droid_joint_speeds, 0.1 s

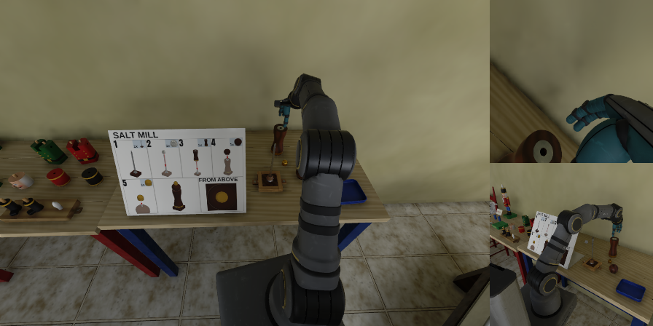R joints 17 33 -5 69 16 43 -15, 621 -162 980, 1 6 -100, 98 -20 0, 62, tips 13 3 105, 20 78 106, 6 78 106. Torso joints 475. Base. Camera 17 140 1446, 65 -16 -74, -23 -97 0

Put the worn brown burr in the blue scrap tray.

[0.53, -0.40, 0.25, 0.78, 0.50, -0.13, -0.68, 0.28, 0.001, 0.041, 0.005, -0.010, -0.017, 0.000, 0.000, -0.016, 0.000, 0.000, 0.000, 0.000, 0.00]
